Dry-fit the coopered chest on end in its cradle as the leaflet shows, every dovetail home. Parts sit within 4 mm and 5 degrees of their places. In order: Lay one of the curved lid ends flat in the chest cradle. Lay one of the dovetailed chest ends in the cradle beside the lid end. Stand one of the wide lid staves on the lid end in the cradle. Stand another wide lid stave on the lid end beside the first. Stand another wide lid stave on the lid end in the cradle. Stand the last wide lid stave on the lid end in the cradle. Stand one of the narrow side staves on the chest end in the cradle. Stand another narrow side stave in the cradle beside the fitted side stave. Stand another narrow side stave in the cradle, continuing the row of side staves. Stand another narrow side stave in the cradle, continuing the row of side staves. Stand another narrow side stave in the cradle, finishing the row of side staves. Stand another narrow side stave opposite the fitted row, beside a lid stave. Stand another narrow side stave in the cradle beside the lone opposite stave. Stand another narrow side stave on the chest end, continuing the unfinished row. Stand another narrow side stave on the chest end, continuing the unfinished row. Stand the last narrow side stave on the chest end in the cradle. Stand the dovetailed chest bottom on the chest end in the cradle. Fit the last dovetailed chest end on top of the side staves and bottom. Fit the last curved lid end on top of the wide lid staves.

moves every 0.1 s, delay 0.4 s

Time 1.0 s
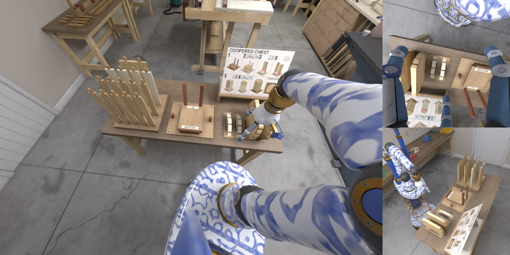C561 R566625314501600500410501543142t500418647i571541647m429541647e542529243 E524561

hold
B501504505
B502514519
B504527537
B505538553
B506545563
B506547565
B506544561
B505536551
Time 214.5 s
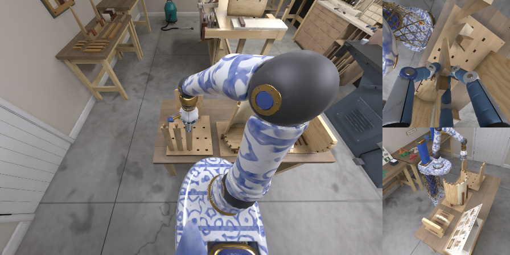C559 R495641339499600500502500600006t500480647i504503647m494504646e530532281 E500558

R500490500
R500494500
R500497500
hold
hold
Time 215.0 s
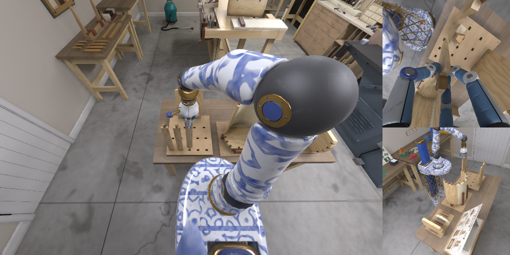C559 R495633339499600500502500600006t500480647i504503647m494503646e530531276 E500558

hold
R504499500500502500500
R509498500500506500500
R517497499500512500500
R525496499501517500500
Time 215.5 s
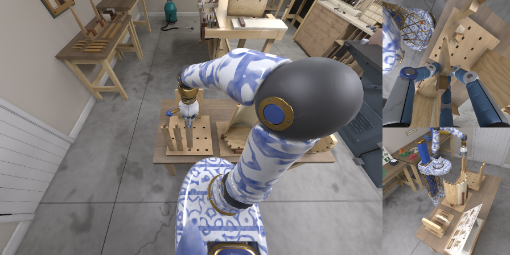C559 R495632339500600500502500600006t500480647i504503647m494503646e530531276 E500558

R536494499501524500500
R545493498501531500500
R553492498500537500500
R558491500500541500500
R560491505501543500500
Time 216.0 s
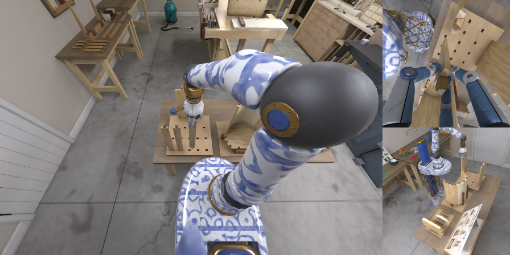C559 R504631339499600501522499598006t500480647i504503647m494503646e531530270 E500558

R559492510501543500500
R555493517501540500500
R550495523500536500500
R544497526500529500500
R538499526501523500500
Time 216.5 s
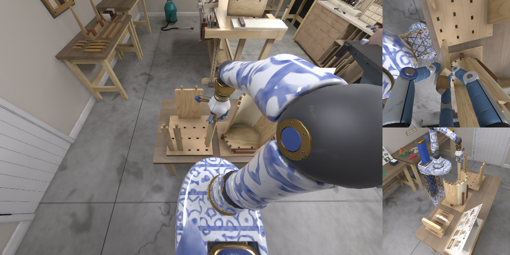C559 R533627339499600503580499560006t500480647i504503647m494503646e533530263 E500558

R529500521501515499500
R522501515501509499500
R516502509
R511503504
R505504501
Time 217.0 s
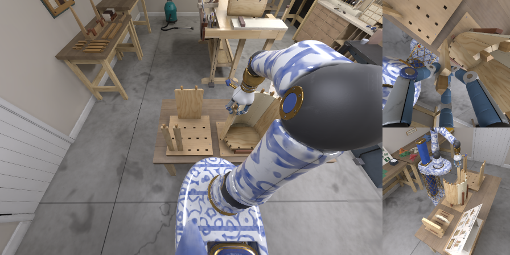C559 R557625350499600504600500509006t500480647i504503647m494503646e539531275 E500558

R502504500
hold
R500501500
hold
hold
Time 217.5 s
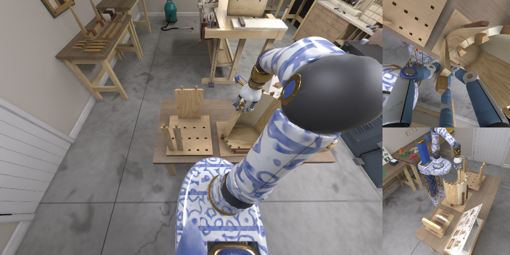C559 R563627353500600504600500503006t500480647i504503647m494503646e541532279 E500558

hold
R500500501
R501501502
R502502503
R502502503
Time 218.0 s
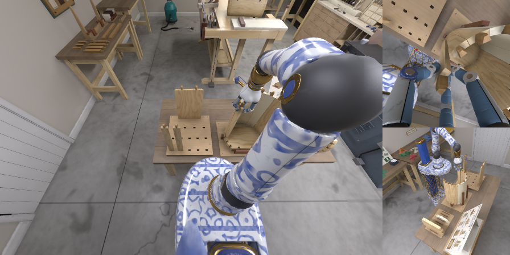C559 R563627353500600504600500504006t500480647i504503647m494503646e541532279 E500558

R502502502
R501502501
R501502500
R500502500
R500502500
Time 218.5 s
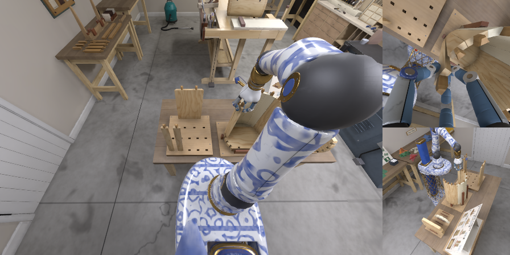C559 R564628355500600504600500504006t500480647i504503647m494503646e542533280 E500558

hold
hold
hold
hold
R500501500
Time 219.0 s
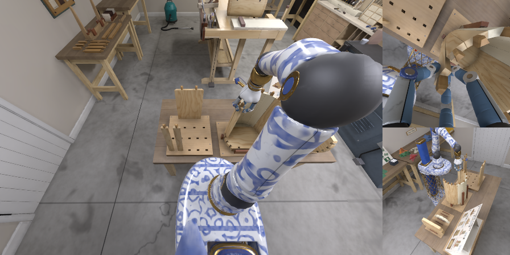C559 R564629355500600504600500504006t500480647i504503647m494503646e542533281 E500558

R500502500
R500503500
R500503500
R500504500
R500506500
R500508500
R500510501
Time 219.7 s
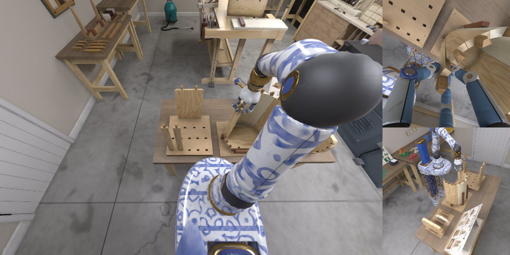C559 R564631355500600504600500504006t500480647i504503647m494503646e542533281 E500558

R500510502
R499509502
R499507501
R500504501
R500501500
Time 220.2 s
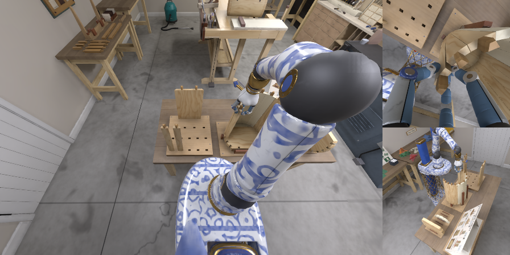C559 R564635355500600504600500504006t500480647i504503647m494503646e543534284 E500558

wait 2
Rt500514494i483490487m515491489
Rt500502497i500500495m500501496
Rt500488500i521511500m481511501
Rt500484500i527514500m475514501
Rt500482501i528515501m477513502
Rt500491500i516509500
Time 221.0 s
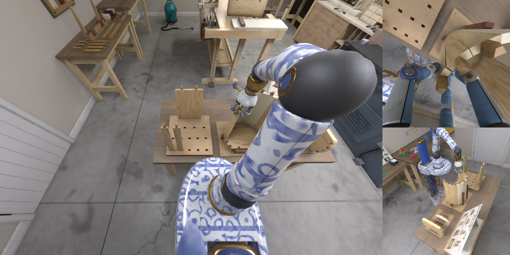C559 R564637356500600505600500504007t500480646i504504646m493504646e543534284 E500558

Rt500498500i506504500
Rm498501500
hold
R500499500
hold
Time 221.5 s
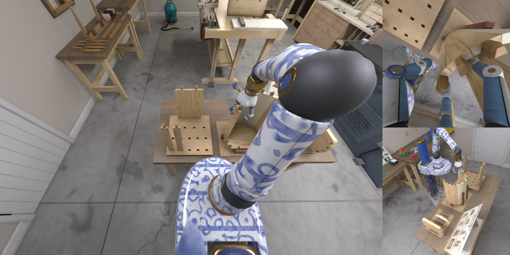C559 R564637356500600504600500504058t500462646i532519646m468518647e543534285 E500558

R500499500
R500493500
R500483500
R500468500
R499453499
R485455496499493500500
R462473492499481500500
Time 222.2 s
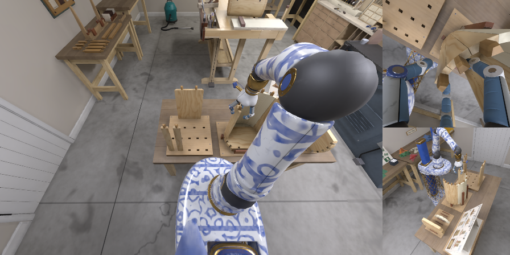C559 R564633356500600505600500504058t500463647i532519646m468518647e543533283 E500558

R445491489499471499500
R438500486499468499500
R437503486499467500500
R436503486499467500500
R436503487499467500500
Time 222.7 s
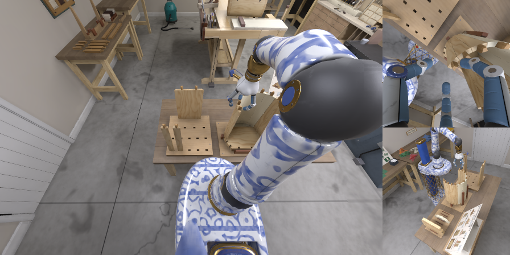C559 R551617353500600504596499527058t500463647i532519646m468518647e537531273 E500558

R436503486499467500500
R437504486499467500500
R437505487499467500500
R438507488498467500500
R441512488498469500500
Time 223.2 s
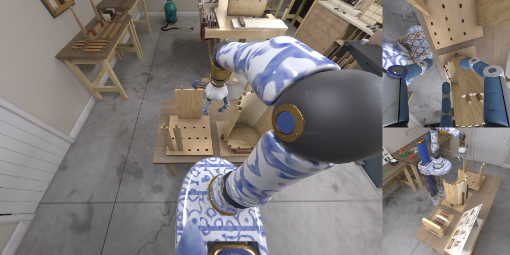C559 R517618347500600503564498577058t500463647i532519646m468518647e532530269 E500558

R451514490499473500500
R464512492499480501500e497504520
R478508495499488501500
R491503499500495501500
hold
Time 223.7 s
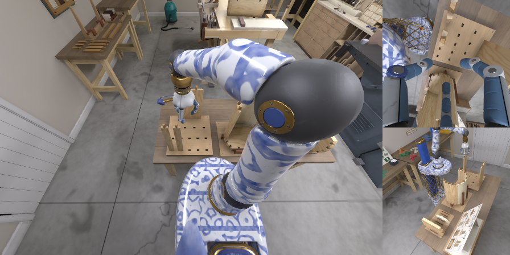C559 R484624340501600500509500600058t500463647i532519646m468518647e529532277 E500558

hold
hold
R501512501t500505500i496498500m504498500
R500524500
R500533501t500505500i496498500m504497500
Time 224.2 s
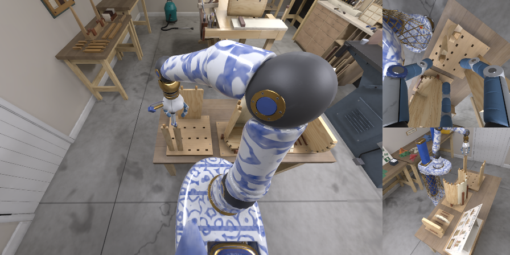C559 R480625340500600500501500600058t500463647i532519646m468518647e528533281 E500558

R500536500t500505500i496497500m504497500
R500534500t500505500m504497500
R500527500t500505500i496498500m504498500
R500515500t500505500i496498500m504498500
R500505500t500505500i496498500m504498500
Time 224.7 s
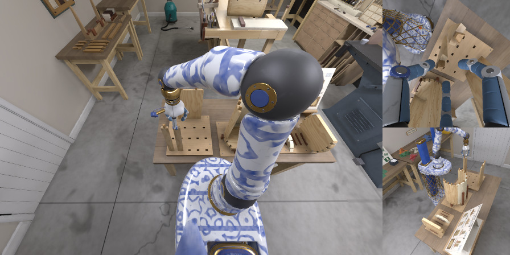C559 R480638340500600500501500600047t500469646i528517646m472516647e528535287 E500558

Rt500505500i496498500m504498500
Rt500505500i496498500m504498500
Rt500505500i496498500m504498500
Rt500505500i496498500m504498500
Rt500499500i496497500m504498500
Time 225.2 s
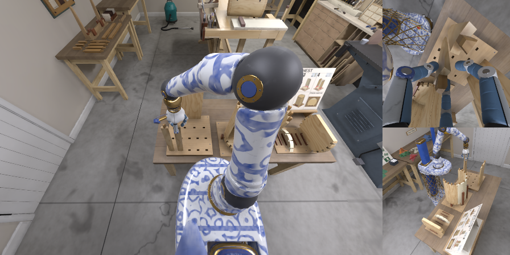C559 R480645340500600500502500600034t500477646i523513646m478512647e527536292 E500558

Ri496497500m504497500
Ri496497500m504497500
Ri496498500m504497500
Ri496498500m505498500
Ri496498500m505498500
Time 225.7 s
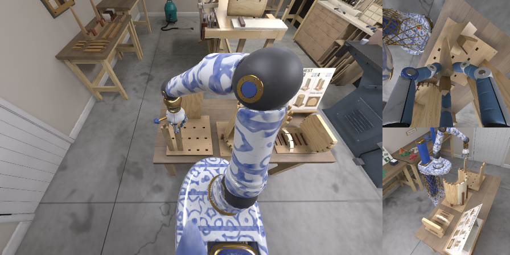C559 R480645340500600500502500600024t500479647i517510646m483510647e527536291 E500558

Ri496498500m505498500
Ri496497500m505497500
Ri496497500m505497500
Ri496497500m505496499
Ri495497500m505497499
